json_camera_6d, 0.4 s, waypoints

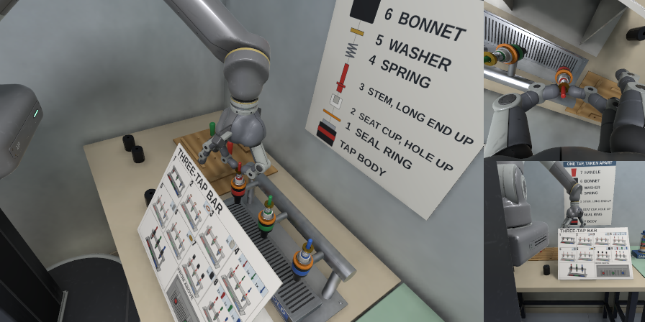R -7 21 730, -6 77 63, -80 -42 43, 14, tips 0 -20 158, 30 100 174, 0 17 160, -30 105 172. Camera 703, 6 -76 -65
{"arm": {"position": [-0.007, 0.021, 0.730], "rotation": [-0.596, 0.480, -0.643, -0.800, -0.420, 0.429], "gripper": 0.014, "thumb": [0.000, -0.020, 0.158], "index": [0.030, 0.100, 0.174], "middle": [0.000, 0.017, 0.160], "ring": [-0.030, 0.105, 0.172]}}

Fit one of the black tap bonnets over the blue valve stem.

{"arm": {"position": [-0.007, 0.021, 0.730], "rotation": [-0.597, 0.482, -0.642, -0.800, -0.421, 0.428], "gripper": 0.033, "thumb": [0.000, -0.029, 0.158], "index": [0.030, 0.116, 0.164], "middle": [0.000, 0.027, 0.161], "ring": [-0.030, 0.118, 0.163]}}
